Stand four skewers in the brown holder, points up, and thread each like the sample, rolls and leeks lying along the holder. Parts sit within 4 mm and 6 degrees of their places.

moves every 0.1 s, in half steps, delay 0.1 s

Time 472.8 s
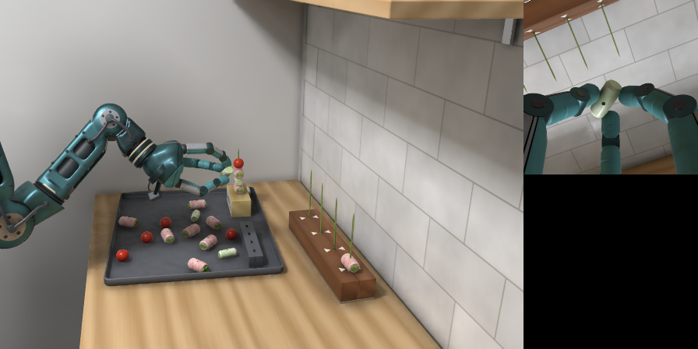C520 R480593520593519530497420560021t500479654i515509652m485509652e382602477

R550502508569548487500
R551502503570546489500
R550500498569546491500
R549500492569546494500
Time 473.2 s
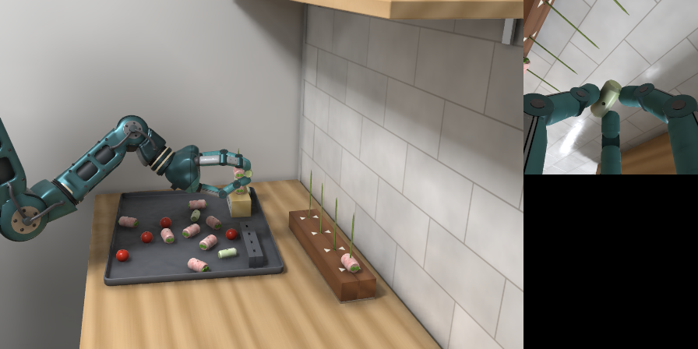C520 R491593520600501500501401513021t500479654i515509652m485509652e388600482

R547500491570546497500
R548498486570546497500
R548496482570546499500
R548496479569546501500
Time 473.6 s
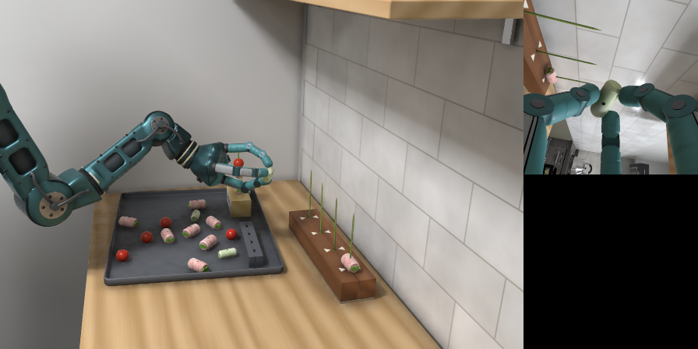C520 R502593517594505467492407464020t500479654i515509652m485509652e398596491

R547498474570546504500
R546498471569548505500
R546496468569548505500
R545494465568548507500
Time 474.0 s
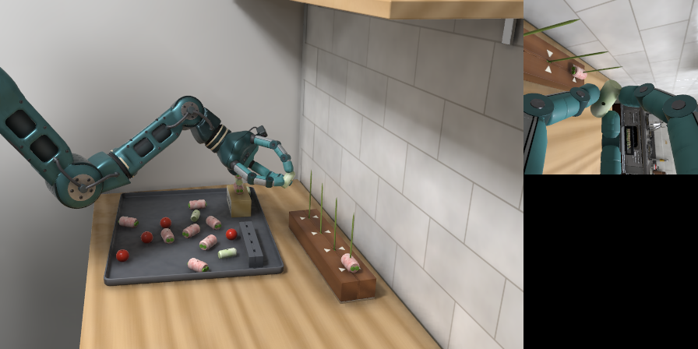C520 R511593511578530445474436428020t500479654i515509652m485509652e411589496

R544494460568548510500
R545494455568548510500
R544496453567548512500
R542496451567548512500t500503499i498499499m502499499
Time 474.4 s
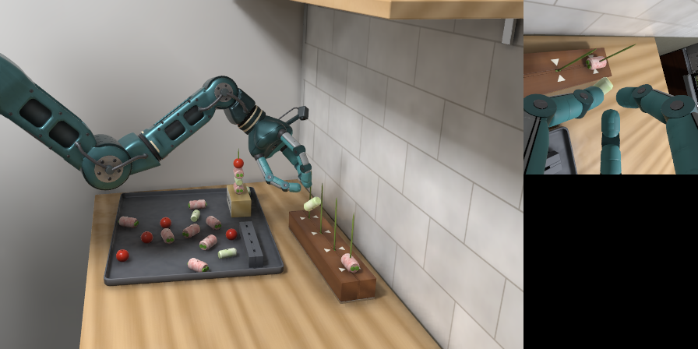C520 R520593503554563444448473419013t500484652i512507651m487507651e426580495

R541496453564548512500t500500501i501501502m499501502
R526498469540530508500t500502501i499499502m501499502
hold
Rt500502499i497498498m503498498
